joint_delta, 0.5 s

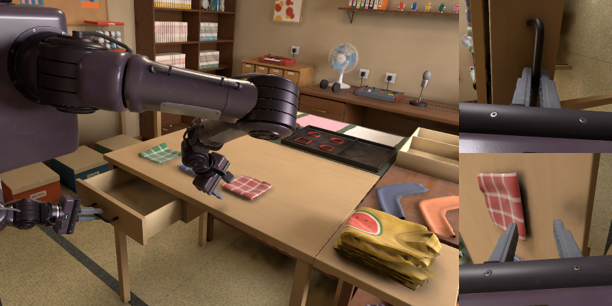R joints 82 52 -116 114 -31 -49 41, 521 -186 834, 64 0 -76, -76 1 -64, 45. L joints 12 39 -115 90 85 -18 -43, 294 144 703, 91 -18 -36, -37 0 -93, 10. Torso joints 729. Base. Camera -197 -714 1332, 75 54 -39, 60 -80 6

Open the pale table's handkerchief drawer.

R499500499500503499498500 L465513536519484519480491 T501 B500500500
